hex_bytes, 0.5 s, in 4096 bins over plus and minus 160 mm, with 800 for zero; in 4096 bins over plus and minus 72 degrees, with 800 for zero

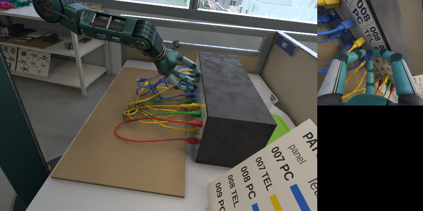R 140 319 613, 81 58 -10, 19 -41 -89, 23, tips 0 -21 153, 16 9 152, -17 10 152. Base. Camera 442, 4 57 82, 100 -7 0

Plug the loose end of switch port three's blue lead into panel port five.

76A7727CF800800800E0D8008267F37BE7E17E58487DD7EB800800800
